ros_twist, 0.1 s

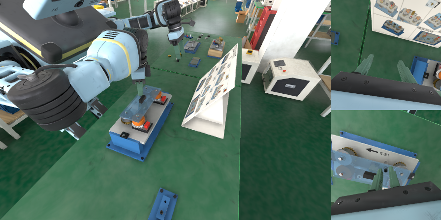R 408 -8 154, 0 0 -100, -49 87 0, 18. L 478 328 196, 31 0 -95, 1 -100 0, 68. Base. Camera 683 -446 533, -25 68 -69, 93 36 2

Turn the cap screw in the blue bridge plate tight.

right_twist: {linear: {x: 0.001, y: -0.008, z: 0.002}, angular: {x: 0.01, y: 0.01, z: 2.03}}
right_gripper: {position: 0.018}
left_twist: {linear: {x: 0.000, y: 0.000, z: 0.000}, angular: {x: 0.00, y: 0.00, z: 0.00}}
left_gripper: {position: 0.068}
cmd_vel: {linear: {x: 0.000, y: 0.000}, angular: {z: 0.00}}
